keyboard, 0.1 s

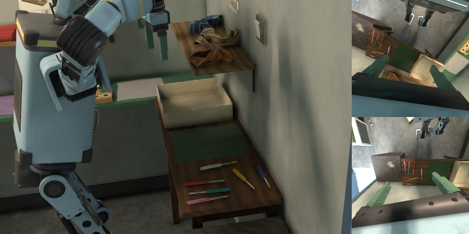R -91 457 1356, 0 100 0, -37 0 93, 110. L -175 444 1656, 0 100 0, -37 0 93, 110. Base. Camera 994, -3 45 89, 100 8 0

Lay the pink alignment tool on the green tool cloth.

B 0 0 -3.0
